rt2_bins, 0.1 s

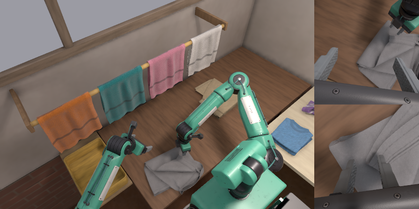R 429 -62 71, 0 0 -100, -92 39 0, 35. L 483 166 330, 23 -59 -78, -96 -29 -7, 92. Base. Camera -29 412 1258, 54 -37 -76, -60 -80 -4

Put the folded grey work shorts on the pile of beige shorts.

0 130 125 129 128 128 132 159 130 125 136 117 126 132 28 128 128 128
